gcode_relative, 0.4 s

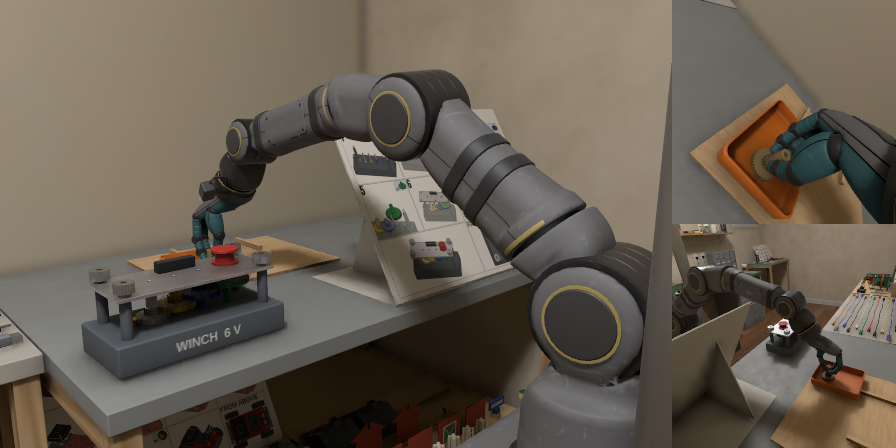R 680 28 40, 0 0 -100, 100 4 0, 6, tips 13 31 104, 20 49 105, 5 49 104. Base. Camera -160 508 290, 73 -65 -20, -67 -75 -1

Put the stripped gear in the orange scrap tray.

G91 G1 X-0.5 Y0.0 Z0.0 A0.0 B0.0 C0.0 S7.7
M100 (thumb) -0.2 -5.3 1.2
M100 (index) 0.5 3.3 0.7
M100 (middle) 0.1 3.3 0.8
